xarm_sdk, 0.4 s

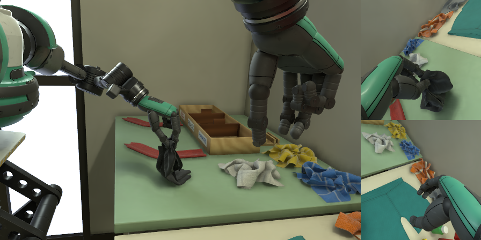R 503 -380 278, -1 1 -100, 89 45 0, 49, tips 15 15 125, 23 79 126, 6 79 126, -10 40 66, -22 39 59. L 450 35 113, 21 -9 -97, -91 34 -23, 0, tips 27 -47 122, 25 -60 127, 5 -38 117, -10 -43 56, -22 -42 51. Base. Camera 312 -685 377, 22 94 -26, 98 -21 4
right.set_servo_cartesian([503.1, -379.9, 277.8, -179.8, -0.5, 116.6])
right.set_gripper_position(437)
right.move_thumb(15.1, 14.8, 124.7)
right.move_index(23.3, 78.9, 125.5)
right.move_middle(6.2, 79.3, 125.5)
right.move_ring(-10.1, 40.4, 65.8)
right.move_little(-21.7, 38.9, 59.4)
left.set_servo_cartesian([450.0, 35.4, 113.4, -166.9, -0.5, -110.3])
left.set_gripper_position(0)
left.move_thumb(26.7, -47.2, 121.6)
left.move_index(24.9, -60.4, 126.8)
left.move_middle(5.1, -38.1, 117.0)
left.move_ring(-10.1, -43.1, 56.1)
left.move_little(-22.0, -42.1, 50.7)
base.move(0.0, 0.0, 0.0)

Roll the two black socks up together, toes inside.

right.set_servo_cartesian([503.3, -379.9, 278.1, -179.9, -0.5, 116.6])
right.move_thumb(15.3, 14.5, 124.7)
right.move_middle(6.2, 78.9, 125.5)
right.move_ring(-10.2, 40.5, 65.5)
right.move_little(-21.3, 38.3, 58.7)
left.set_servo_cartesian([434.7, 32.4, 104.3, -165.8, -0.5, -96.9])
left.move_thumb(20.8, -75.7, 104.7)
left.move_index(19.1, -36.1, 116.1)
left.move_middle(5.1, -37.8, 116.8)
left.move_ring(-10.6, -43.4, 55.7)
left.move_little(-21.6, -42.1, 50.6)
base.move(0.2, 0.0, 0.0)
